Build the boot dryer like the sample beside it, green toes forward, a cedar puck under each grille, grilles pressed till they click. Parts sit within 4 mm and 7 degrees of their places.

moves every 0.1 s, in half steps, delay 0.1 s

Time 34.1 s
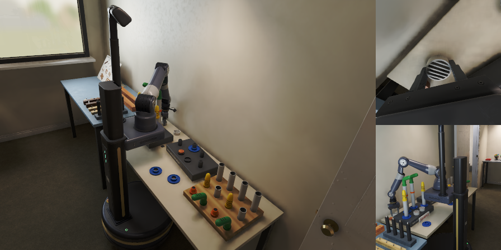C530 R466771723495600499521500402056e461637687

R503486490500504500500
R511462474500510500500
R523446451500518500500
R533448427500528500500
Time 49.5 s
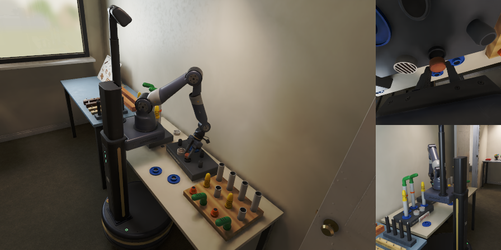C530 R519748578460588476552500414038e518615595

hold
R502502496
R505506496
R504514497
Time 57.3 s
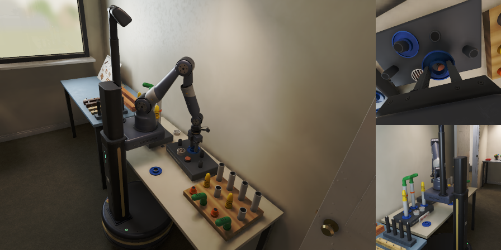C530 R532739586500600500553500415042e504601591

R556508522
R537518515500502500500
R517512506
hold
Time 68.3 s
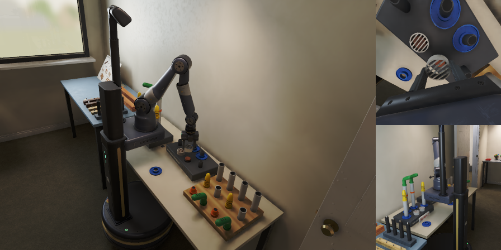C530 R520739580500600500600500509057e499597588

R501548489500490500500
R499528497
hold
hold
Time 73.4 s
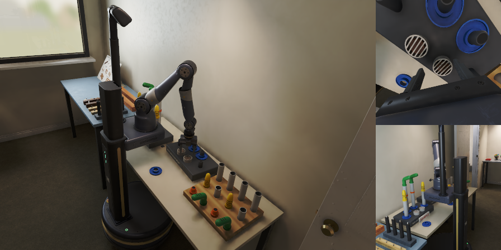C530 R519745583500600500600500495075e506604586

R483476545500536500500
R483476545500536500500
R482478547500536500500
R483478545500536500500
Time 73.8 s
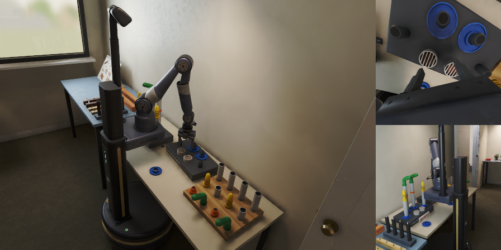C530 R515740594500600500595500468075e502598595

R485478546500536500500
R484478548500536500500
R482480547500536500500
R483480545502536501500
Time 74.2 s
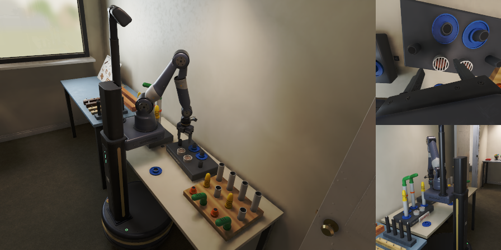C530 R512735604500600499582499443075e497594604

R485480546502536501500
R485480546500536500500
R483480545500536500500
R483478545501536498500
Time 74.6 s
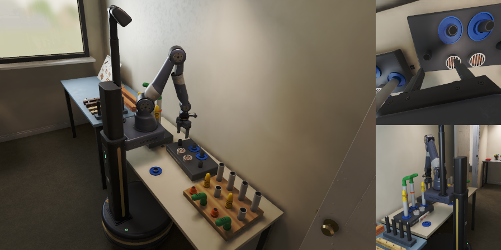C530 R509731615500600499564500423075e490590611

R484478548501536498500
R482480547500534500500
R484480548500536500500
R485482546502536501500
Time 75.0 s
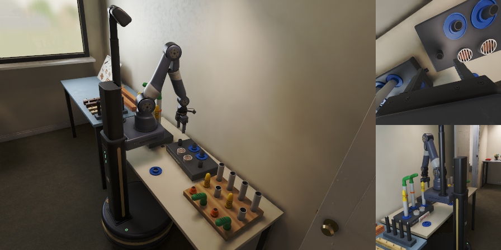C530 R505726626501600499541499409075e482587617

R485482546502536501500
R484482548500536500500
R484484548500536500500
R483490545502534501500
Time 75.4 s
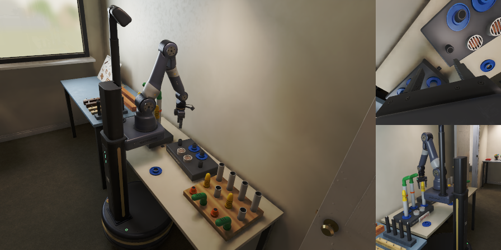C530 R502722637501600499515499401075e476585621

R485500542502526501500
R490506533500518500500
R496506516500510500500
hold
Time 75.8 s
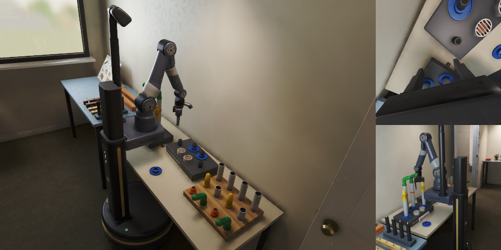C530 R499722645500600499497499400075e474585625

hold
R499498497
hold
B499499501
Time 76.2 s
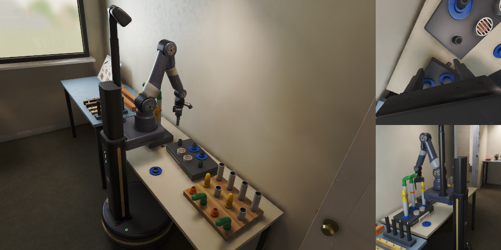C530 R499722645500600500496500400075e474585626

B495494503
B489487506
B482479509
B476472513
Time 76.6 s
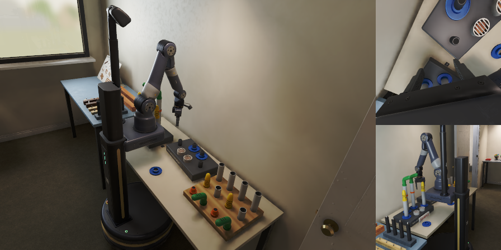C530 R498722641500600499498499400075e473585622

B471466516
B467461519
B463456521
B460451523
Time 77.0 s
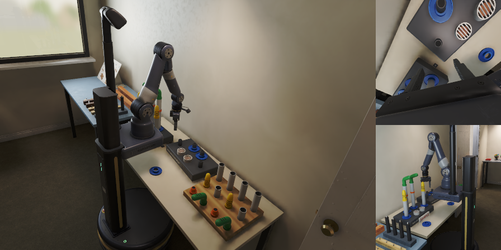C530 R495722624500600500503500400075e471585605

B458449524
B457449525
B457448525
B458449524
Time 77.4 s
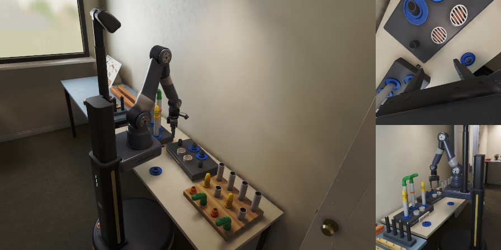C530 R492722599500600500510500401075e469585580

R501500498 B461453522
B463457521
B467461519
B472466516
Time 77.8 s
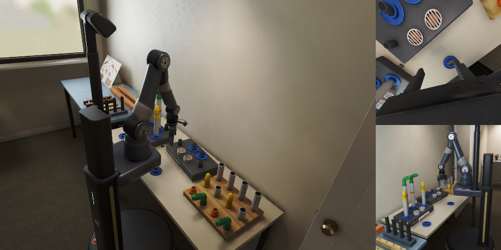C530 R490722576500600500517500401075e469585555

B477473513
B482479510
B488487506
B495494503
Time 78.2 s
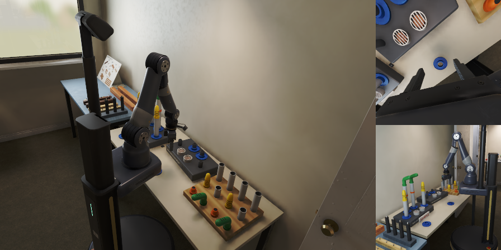C530 R490722564500600500520500402075e470585540

hold
hold
hold
hold
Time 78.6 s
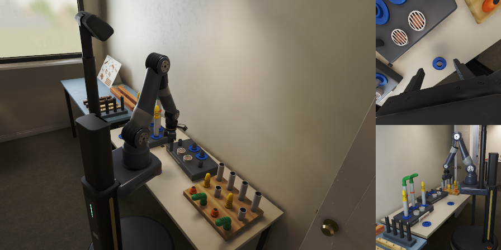C530 R490722563500600500521500402075e471585538

R484526497500500500481
R467556498
R456578499
R449586498
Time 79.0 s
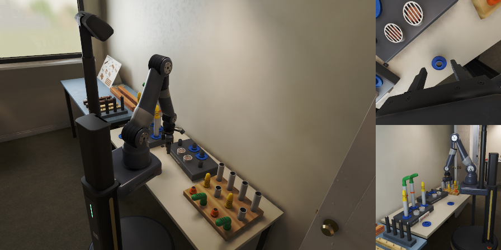C530 R486730563500600500521500402058e473589544

R447590496
R449592498
R453588499
R460578497
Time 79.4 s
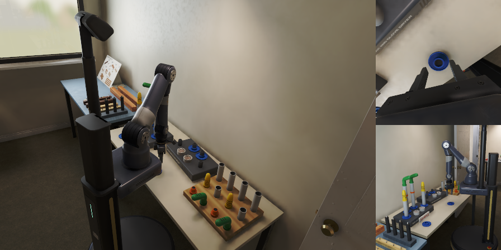C530 R474751563500600499521499402056e478606568

R471564496
R483548498
R491526498
R498508499
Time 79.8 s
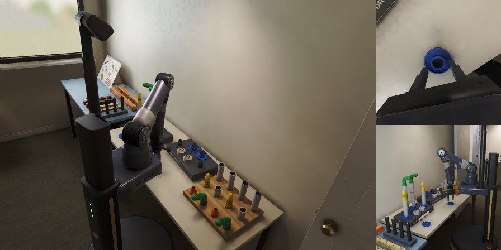C530 R469764563500600499521499402056e476623583

hold
hold
hold
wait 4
R500516497
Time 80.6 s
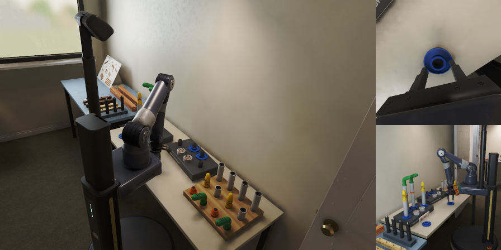C530 R469764563500600500521500402056e476624583

R500532497
R498532499
R500522500
R500512497
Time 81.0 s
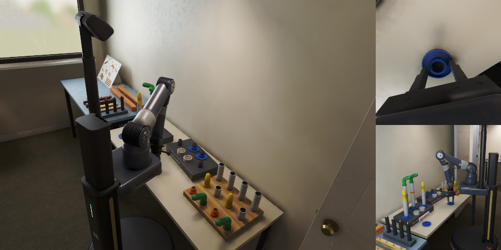C530 R468770563500600499521499402056e477631586

hold
hold
hold
R500498500502500501478
hold
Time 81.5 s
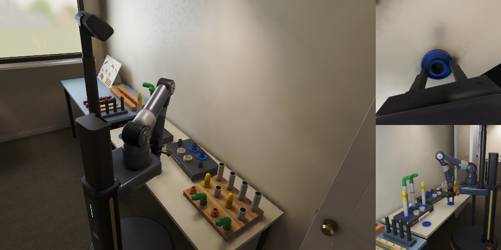C530 R468771563500600500521500402056e477633587

R501500498
hold
hold
hold
R505486507500498500492
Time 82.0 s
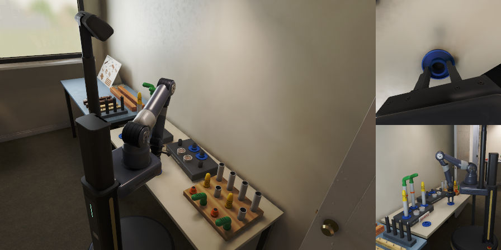C530 R468771563499600500521500402042e478632587

R513460519500496500500
R525442538500492500500
R538440560501490498500
R546442578500488500500
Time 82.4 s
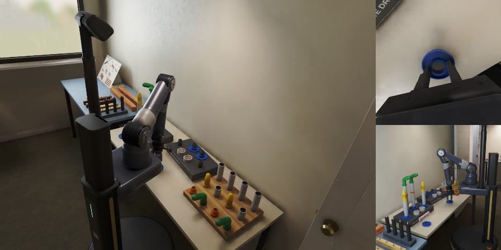C530 R471764567500600500524500403042e477622582

R548446582500486500500
R551448585500486500500
R552450583500488500500
R552450583500488500500
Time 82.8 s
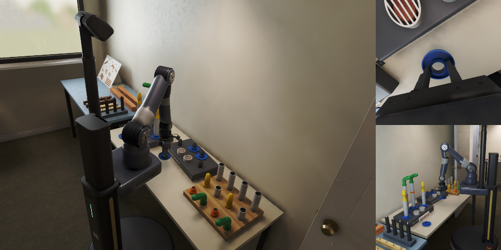C530 R482751585500600500534500406042e476610572

R551452585500486500500
R551454585501486498500
R552454586501488498500
R552464586500488500500
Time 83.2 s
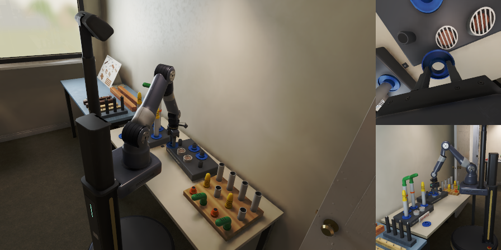C530 R494741604500600500543500410042e477607569

R549480580500488500500
R539502564502490501500
R525526538503494500500
R511530515501496498500
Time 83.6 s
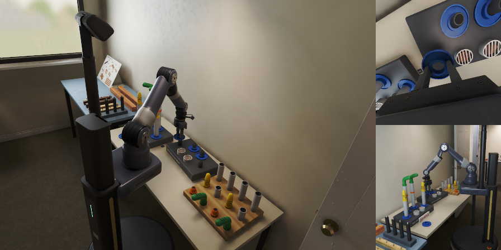C530 R504736621499600499551500414042e480613573

R503516503
hold
hold
hold
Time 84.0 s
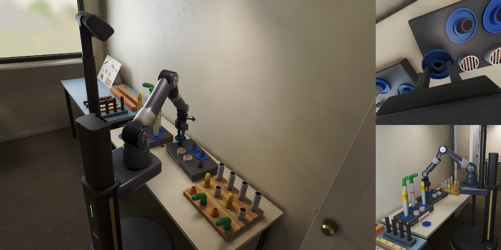C530 R506740623500600500552500415042e481616576

R498506499
R498514499
R498518499
R500520497
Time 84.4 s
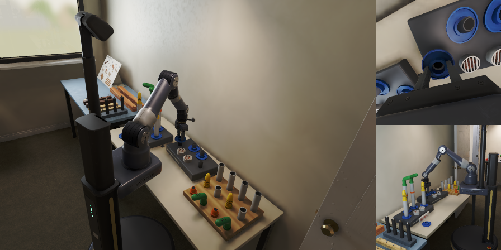C530 R506743623500600500552500415042e482618576

R500522497
R500524497
R500526497
R500530497
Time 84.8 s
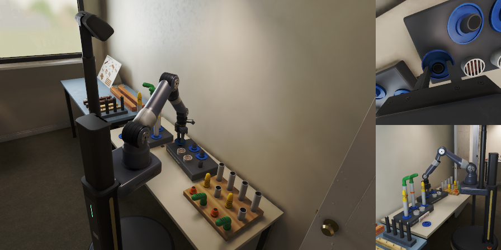C530 R506748623500600500552500415042e483621578

R500530497
R498524499
R500516497
R500510497
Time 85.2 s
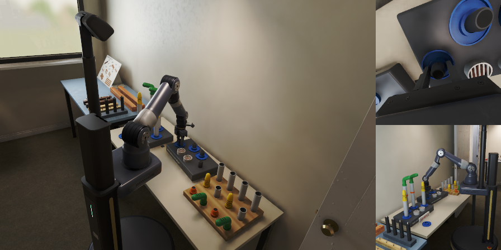C530 R505754623500600500552500415042e484626581

hold
hold
R500498497
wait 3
R501498498500500500510
hold
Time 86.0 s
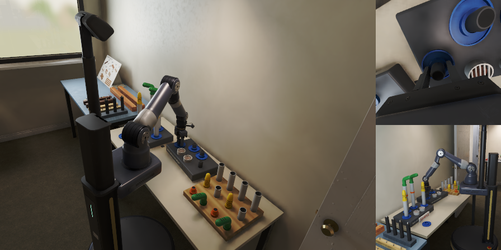C530 R505755623500600500552500415042e484626581

hold
hold
R498488499
R498462499
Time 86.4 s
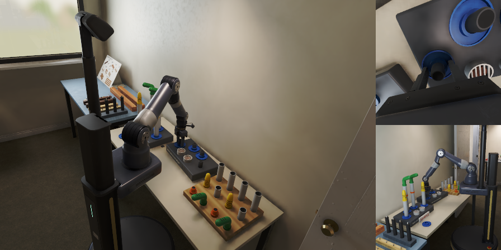C530 R506755623500600500552500415052e484626581

R493442496
R477442493
R453458490500498500500
R425480485500496500500
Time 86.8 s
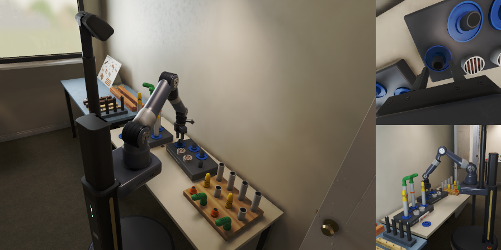C530 R503745623500600500552500415052e481619577

R407496482501496498500
R398506480501496498500
R397510481500496500500
R398512480500496500500
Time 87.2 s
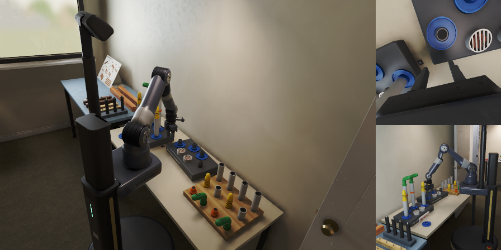C530 R484743620501600501554500416052e470613577

R398514480503496500500
R400514484503496500500
R399514491500496500500
R398516501500494500500
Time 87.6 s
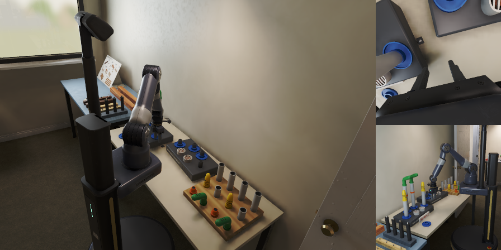C530 R462746617502600502557500418052e456612580

R400516511
R404516522500496500500
R407514536500496500500
R412516548502496501500
